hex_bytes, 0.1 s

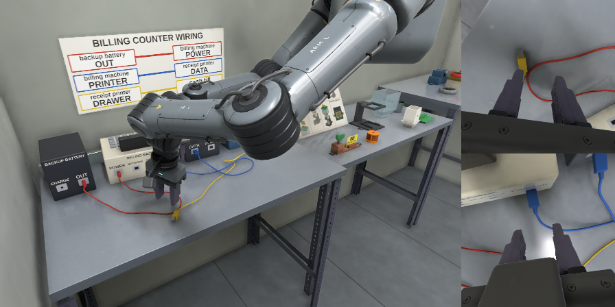R -198 468 872, -12 95 28, 91 -1 42, 40. L -184 485 667, -11 98 18, -90 -17 41, 40. Base. Camera 560, -1 46 89, 100 1 0

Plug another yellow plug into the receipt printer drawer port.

8008008008008008009418297CF82886585A73E938800800800
